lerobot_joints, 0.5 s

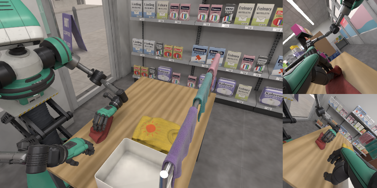R joints 80 42 -60 68 114 -83 -75, 585 -175 97, -1 17 -98, -9 98 17, 35, tips 15 22 124, 21 72 125, 4 72 125, -13 72 121, -27 75 110. L joints 44 32 -36 87 113 -69 -76, 494 22 42, -5 -61 -79, 6 79 -61, 3, tips 15 -40 123, 21 -58 126, 4 -57 126, -12 -51 122, -28 -53 109. Torso joints 171. Base. Camera 1003 -428 666, -40 74 -55, 88 47 -2
{"right_j1.pos": 79.9, "right_j2.pos": 41.8, "right_j3.pos": -59.8, "right_j4.pos": 67.6, "right_j5.pos": 114.1, "right_j6.pos": -83.4, "right_j7.pos": -75.0, "right_grip.pos": 37, "right_thumb_x.pos": 14.6, "right_thumb_y.pos": 21.6, "right_thumb_z.pos": 124.1, "right_index_x.pos": 21.2, "right_index_y.pos": 71.6, "right_index_z.pos": 125.3, "right_middle_x.pos": 4.2, "right_middle_y.pos": 71.9, "right_middle_z.pos": 125.3, "right_ring_x.pos": -12.7, "right_ring_y.pos": 72.1, "right_ring_z.pos": 121.5, "right_little_x.pos": -27.0, "right_little_y.pos": 74.7, "right_little_z.pos": 109.5, "left_j1.pos": 44.2, "left_j2.pos": 32.1, "left_j3.pos": -36.4, "left_j4.pos": 87.3, "left_j5.pos": 113.5, "left_j6.pos": -68.7, "left_j7.pos": -75.8, "left_grip.pos": 3, "left_thumb_x.pos": 15.1, "left_thumb_y.pos": -39.9, "left_thumb_z.pos": 123.5, "left_index_x.pos": 21.0, "left_index_y.pos": -57.7, "left_index_z.pos": 125.6, "left_middle_x.pos": 3.8, "left_middle_y.pos": -57.3, "left_middle_z.pos": 125.6, "left_ring_x.pos": -12.2, "left_ring_y.pos": -51.1, "left_ring_z.pos": 122.0, "left_little_x.pos": -27.5, "left_little_y.pos": -52.8, "left_little_z.pos": 109.2, "t1.pos": 171.4, "forward.pos": 0.0, "left.pos": 0.0, "turn_left.pos": 0.0}

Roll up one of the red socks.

{"right_j1.pos": 79.9, "right_j2.pos": 41.8, "right_j3.pos": -59.8, "right_j4.pos": 67.7, "right_j5.pos": 114.1, "right_j6.pos": -83.4, "right_j7.pos": -75.0, "right_grip.pos": 36, "right_thumb_x.pos": 14.7, "right_thumb_y.pos": 21.4, "right_thumb_z.pos": 124.1, "right_index_x.pos": 21.1, "right_index_y.pos": 71.7, "right_index_z.pos": 125.2, "right_middle_x.pos": 4.3, "right_middle_y.pos": 71.1, "right_middle_z.pos": 125.2, "right_ring_x.pos": -12.7, "right_ring_y.pos": 71.6, "right_ring_z.pos": 121.4, "right_little_x.pos": -27.1, "right_little_y.pos": 74.9, "right_little_z.pos": 109.5, "left_j1.pos": 47.8, "left_j2.pos": 34.8, "left_j3.pos": -39.9, "left_j4.pos": 91.3, "left_j5.pos": 106.6, "left_j6.pos": -67.7, "left_j7.pos": -67.5, "left_grip.pos": 13, "left_thumb_x.pos": 15.3, "left_thumb_y.pos": -31.9, "left_thumb_z.pos": 124.8, "left_index_x.pos": 21.2, "left_index_y.pos": -61.5, "left_index_z.pos": 125.7, "left_middle_x.pos": 3.7, "left_middle_y.pos": -61.4, "left_middle_z.pos": 125.5, "left_ring_x.pos": -12.2, "left_ring_y.pos": -61.7, "left_ring_z.pos": 122.0, "left_little_x.pos": -27.5, "left_little_y.pos": -61.4, "left_little_z.pos": 109.2, "t1.pos": 171.4, "forward.pos": 0.0, "left.pos": 0.0, "turn_left.pos": 0.0}
